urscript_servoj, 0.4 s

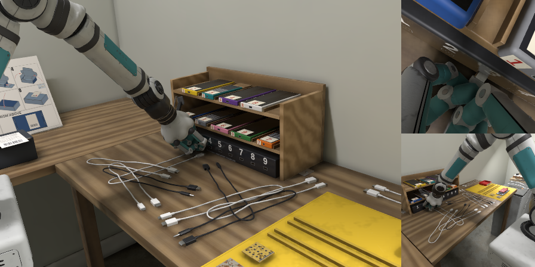R joints -21 28 108 -35 11 156, 677 207 6, 57 10 -82, -14 -97 -21, 14, tips 0 -13 133, -21 7 91, 8 16 132, 14 0 115, 10 -10 116. Torso joints 520. Base. Camera 159 -779 459, 45 82 -34, 86 -50 -7
servoj([-0.3650, 0.4894, 1.8899, -0.6181, 0.1944, 2.7176])
rq_move(233)
set_thumb([0.000, -0.013, 0.133])
set_index([-0.021, 0.007, 0.091])
set_middle([0.008, 0.016, 0.132])
set_ring([0.014, 0.000, 0.115])
set_little([0.010, -0.010, 0.116])
set_torso([0.520])
set_base([0.000, 0.000, 0.0000])

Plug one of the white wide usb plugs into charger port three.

servoj([-0.3615, 0.4880, 1.8861, -0.5977, 0.1963, 2.6944])
rq_move(255)
set_thumb([0.000, -0.006, 0.127])
set_index([-0.020, 0.006, 0.094])
set_middle([0.004, 0.006, 0.124])
set_ring([0.013, -0.007, 0.108])
set_little([0.014, -0.003, 0.109])
set_base([0.000, 0.000, -0.0001])
